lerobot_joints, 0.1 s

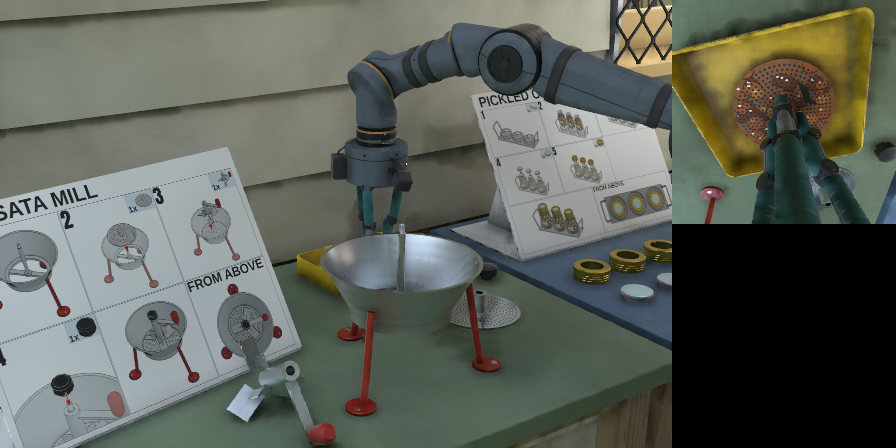R joints -17 -8 68 43 -23 81 -35, 674 256 32, 0 0 -100, 59 -81 0, 21. Torso joints 691. Base. Camera -533 1088 616, 80 -50 -34, -53 -85 0
{"j1.pos": -16.8, "j2.pos": -7.5, "j3.pos": 68.4, "j4.pos": 43.4, "j5.pos": -22.7, "j6.pos": 80.7, "j7.pos": -34.7, "grip.pos": 17, "t1.pos": 691.2, "forward.pos": 0.0, "left.pos": 0.0, "turn_left.pos": 0.0}

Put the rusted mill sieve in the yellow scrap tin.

{"j1.pos": -16.7, "j2.pos": -7.6, "j3.pos": 68.9, "j4.pos": 43.7, "j5.pos": -22.4, "j6.pos": 79.8, "j7.pos": -34.3, "grip.pos": 11, "t1.pos": 691.2, "forward.pos": 0.0, "left.pos": 0.0, "turn_left.pos": 0.0}
